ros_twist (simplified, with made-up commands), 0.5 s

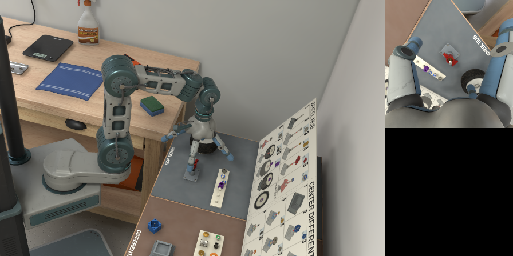R 488 -147 124, 0 0 -100, 71 70 0, 156, tips 0 -87 158, 123 0 139, 0 88 158, -123 0 139. Base. Camera -200 -1043 1143, 46 63 -63, 86 -50 12

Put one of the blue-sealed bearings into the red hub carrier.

twist: {linear: {x: 0.028, y: -0.019, z: -0.005}, angular: {x: 0.00, y: 0.00, z: -0.40}}
gripper: {position: 0.116}
thumb: {thumb_x: 0.000, thumb_y: 0.031, thumb_z: 0.000}
index: {index_x: 0.000, index_y: 0.000, index_z: 0.000}
middle: {middle_x: 0.000, middle_y: -0.031, middle_z: 0.000}
ring: {ring_x: 0.000, ring_y: 0.000, ring_z: 0.000}
cmd_vel: {linear: {x: 0.000, y: 0.000}, angular: {z: 0.000}}
